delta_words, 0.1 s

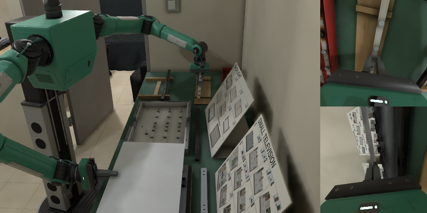R -203 741 928, 99 1 -10, -1 100 1, 2. L 191 768 1780, 0 100 0, -99 0 14, 15. Base. Camera 814, -3 46 89, 100 5 0

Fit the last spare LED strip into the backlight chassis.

R up 1 tipright 1 close 2 L left 2 up 21 near 3 tipaway 0 close 15 B500500500
